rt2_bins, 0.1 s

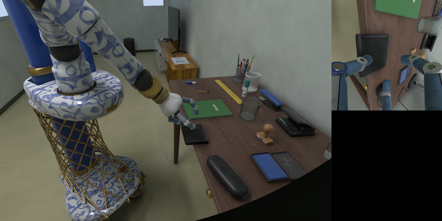R 527 170 80, 51 47 -72, 77 13 63, 62, tips 0 -40 146, 33 19 147, -34 19 147. Camera 800 -343 501, -51 67 -55, 80 60 -1

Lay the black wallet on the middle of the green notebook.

0 121 122 122 128 108 137 143 128 128 128 128 128 128 128 128 128
